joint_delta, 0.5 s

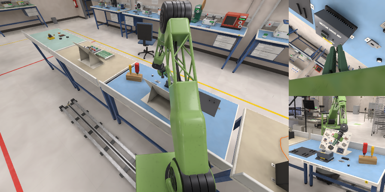R joints 0 49 102 -69 37 62, 922 -130 149, 19 -56 -80, 8 82 -56, 8. Torso joints 816. Base. Camera 19 189 852, 67 -5 -74, -8 -100 0

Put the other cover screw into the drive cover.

R573486510586427774492 B500500500
